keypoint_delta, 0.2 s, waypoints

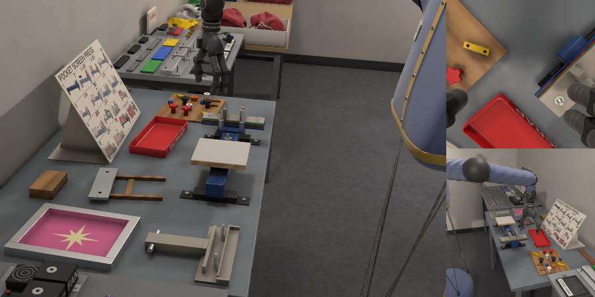R -16 631 1876, 0 100 -1, 53 -1 -85, 103, tips 0 -68 177, 15 58 178, -15 58 178. Base. Camera 801, 2 42 91, 100 -5 0

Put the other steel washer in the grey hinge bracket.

R499501539487498468513500536t500509500i500489500m500489500 B500500500
